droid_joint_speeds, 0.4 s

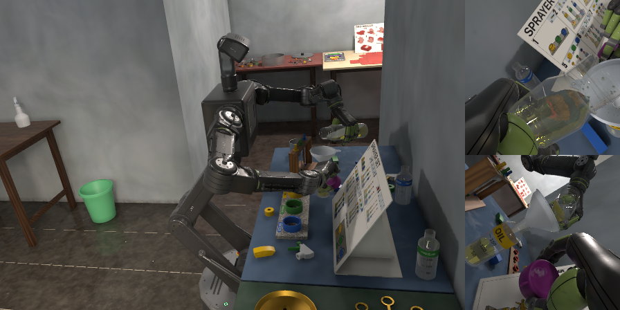R joints 53 82 -75 114 165 -32 -121, 416 -215 934, 45 47 -76, 5 84 55, 47, tips 16 16 124, 24 78 126, 7 78 125, -10 43 56, -22 42 51. L joints 73 28 -62 108 67 -77 35, 462 -8 1002, -9 -11 -99, -75 66 0, 25, tips 15 -14 123, 23 -60 127, 6 -48 124, -12 -57 120, -27 -74 109. Torso joints 403. Base. Camera 392 -1496 1642, -23 88 -41, 97 20 -11

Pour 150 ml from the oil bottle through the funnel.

[-1.35, -0.12, 1.22, 0.10, -0.01, 0.20, -0.44, 0.66, 0.000, 0.000, 0.000, 0.000, 0.000, 0.000, 0.000, 0.000, 0.000, 0.000, 0.000, 0.000, 0.000, 0.000, 0.000, 0.00, 0.00, 0.00, 0.00, 0.00, 0.00, 0.00, 0.90, 0.000, 0.000, 0.000, 0.000, 0.000, 0.000, 0.000, 0.000, 0.000, 0.000, 0.000, 0.000, 0.000, 0.000, 0.000, 0.000, 0.000, 0.000, 0.000]
